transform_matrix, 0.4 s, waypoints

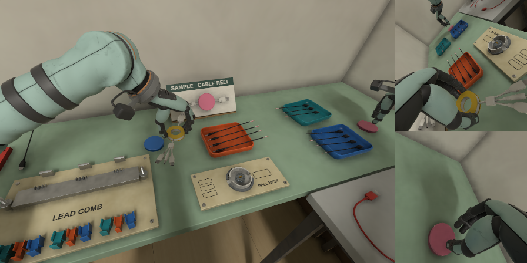R 683 -591 40, -1 -1 -100, 72 -69 0, 22, tips 13 22 105, 18 56 105, 4 56 105. L 607 11 78, 0 1 -100, -32 95 1, 37, tips 12 -14 105, 18 -63 105, 3 -63 105. Base. Camera 287 -9 368, 74 -7 -67, -7 -100 3
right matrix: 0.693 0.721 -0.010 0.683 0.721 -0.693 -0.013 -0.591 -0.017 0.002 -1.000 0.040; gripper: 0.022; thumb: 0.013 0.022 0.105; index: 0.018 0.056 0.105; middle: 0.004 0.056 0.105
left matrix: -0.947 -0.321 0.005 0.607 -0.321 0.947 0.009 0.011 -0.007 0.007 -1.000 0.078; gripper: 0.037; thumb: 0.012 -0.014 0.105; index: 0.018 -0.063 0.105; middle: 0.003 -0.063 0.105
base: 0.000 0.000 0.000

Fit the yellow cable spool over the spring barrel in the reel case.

left matrix: -0.994 0.113 0.005 0.576 0.113 0.994 0.003 -0.034 -0.005 0.004 -1.000 0.075; gripper: 0.022; thumb: 0.014 -0.025 0.103; index: 0.017 -0.056 0.104; middle: 0.003 -0.060 0.105
